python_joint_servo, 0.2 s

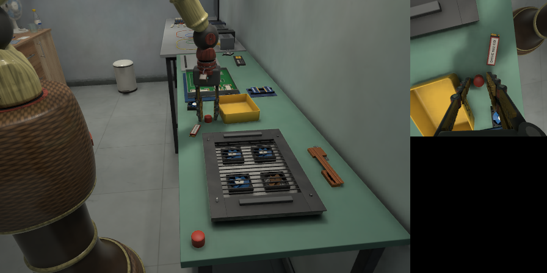R joints 8 32 31 87 0 30 -62, 612 -82 30, 0 0 -100, -82 58 0, 42. Torso joints 311. Camera 164 -875 493, 41 75 -52, 87 -49 -3
arm.servo_j([0.140, 0.555, 0.541, 1.518, -0.007, 0.518, -1.090])
arm.gripper.move(0.042)
torso.move(0.311)

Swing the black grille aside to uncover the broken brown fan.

arm.servo_j([0.166, 0.506, 0.522, 1.536, -0.013, 0.562, -0.848])
arm.gripper.move(0.082)
